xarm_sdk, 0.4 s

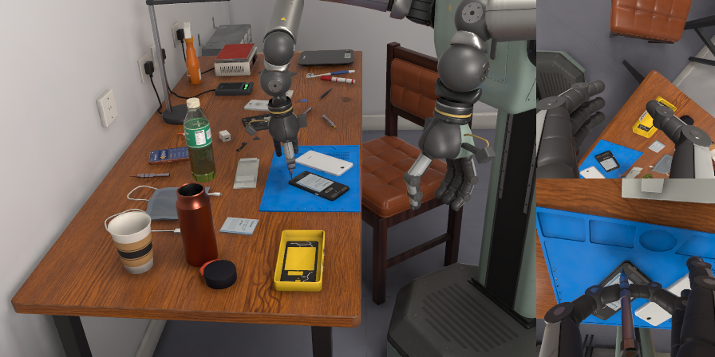R 506 -217 60, -9 3 -100, -34 -94 0, 5, tips 0 -13 129, 23 81 144, 0 10 131, -23 81 144. L 472 291 217, 18 0 -98, 98 -2 18, 52, tips 0 36 145, 23 -34 146, 0 -34 146, -23 -34 146. Base. Camera 1056 971 770, -33 -80 -49, -90 42 -8
right.set_servo_cartesian([505.9, -217.5, 60.2, 179.8, 5.4, -20.0])
right.set_gripper_position(34)
right.move_thumb(0.0, -13.0, 129.0)
right.move_index(23.0, 81.0, 144.3)
right.move_middle(0.0, 9.8, 130.6)
right.move_ring(-23.0, 81.0, 144.3)
left.set_servo_cartesian([472.2, 291.4, 216.5, 169.5, -0.4, 89.2])
left.set_gripper_position(354)
left.move_thumb(0.0, 35.9, 145.2)
left.move_index(23.0, -34.2, 146.4)
left.move_middle(0.0, -34.3, 146.5)
left.move_ring(-23.0, -34.5, 146.2)
base.move(0.0, 0.0, 0.0)

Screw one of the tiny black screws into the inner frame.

right.set_servo_cartesian([503.7, -213.7, 58.5, 179.7, 5.3, -75.2])
right.set_gripper_position(0)
right.move_thumb(0.0, 8.3, 113.0)
right.move_index(23.0, 81.5, 143.9)
right.move_middle(0.0, -23.2, 97.9)
right.move_ring(-23.0, 81.5, 143.9)
left.set_servo_cartesian([472.2, 291.3, 216.1, 169.5, -0.4, 89.2])
left.set_gripper_position(353)
left.move_thumb(0.0, 36.0, 145.1)
left.move_index(23.0, -34.3, 146.3)
left.move_middle(0.0, -34.0, 146.6)
left.move_ring(-23.0, -34.3, 146.7)
base.move(0.1, 0.0, 0.0)
